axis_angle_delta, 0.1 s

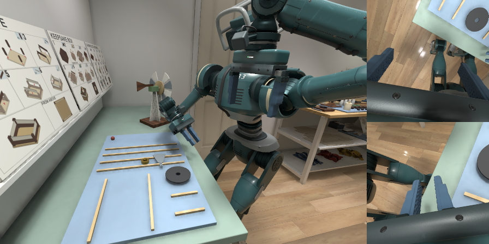R 290 17 880, -34 67 -66, 93 33 -15, 22. L 332 301 1115, 0 -1 -100, 0 -100 1, 110. Base. Camera 665 569 1209, -46 -82 -34, -88 48 4

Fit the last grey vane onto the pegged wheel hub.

right position: 5.5 0.3 -0.9; rotation: -0.84 -0.18 -0.51 18.0
left position: 0.0 0.0 0.0; rotation: -0.88 0.47 -0.07 0.1
